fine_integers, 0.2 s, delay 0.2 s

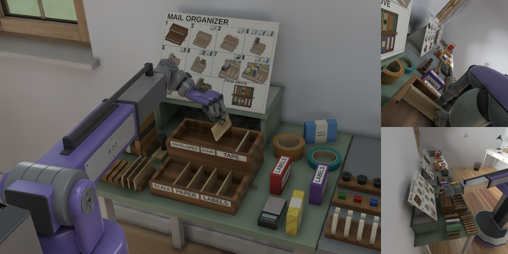R 728 -98 962, -9 -37 -93, 3 -93 37, 2, tips 15 39 122, 24 56 121, 6 56 123, -8 29 66, -17 31 58. Base. Camera -531 -626 1822, 75 38 -54, 41 -91 -7
72833,-9775,96217,27617,144,-1385,209,1523,3857,12219,2370,5567,12140,627,5565,12276,-774,2873,6626,-1650,3129,5773,0,0,0

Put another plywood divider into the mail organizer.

72886,-9897,95447,27606,180,-1318,0,1619,4669,11919,2277,5236,12054,578,5118,12085,-788,2836,6550,-1586,3104,5885,12,6,-1
